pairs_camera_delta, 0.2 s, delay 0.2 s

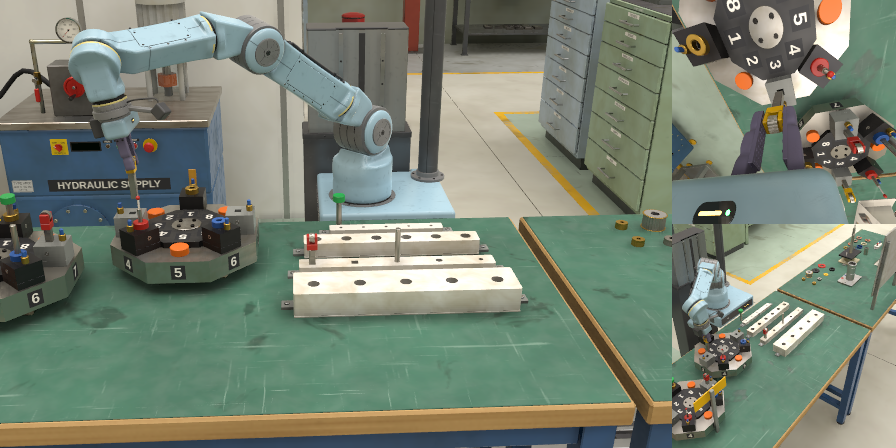R -379 -113 1372, 20 90 38, 3 38 -92, 19. Base. Camera 655, 0 -92 -40

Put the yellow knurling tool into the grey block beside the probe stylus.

position x=-6 y=+19 z=+9 rotation rx=-0.1 ry=-1.0 rz=-0.6 grip=-11 | base forward=+0 left=+0 turn_left=+0.0
